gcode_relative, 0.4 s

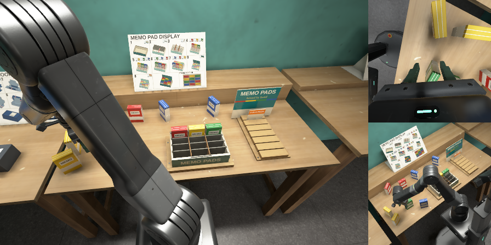R 401 339 139, 0 -1 -100, 90 44 0, 54. Base. Head -6 44. Camera -88 -7 698, 71 -8 -70, -11 -99 0

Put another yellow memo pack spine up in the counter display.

G91 G1 X-10.4 Y82.8 Z-5.4 A-0.2 B0.1 C4.1 S53.7
